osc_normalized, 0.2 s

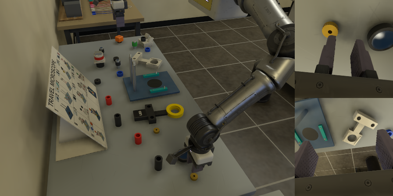R 489 -83 296, 0 0 -100, 0 -100 0, 94. L 377 645 47, 0 -1 -100, 0 -100 1, 27. Base. Camera 645 1016 694, -21 -74 -64, -96 27 -1

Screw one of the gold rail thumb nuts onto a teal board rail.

[0.000, 0.000, 0.000, 0.000, 0.000, 0.000, -1.00, 0.008, 0.105, -0.006, 0.000, 0.000, 0.000, 0.43, 0.000, 0.000, 0.000]
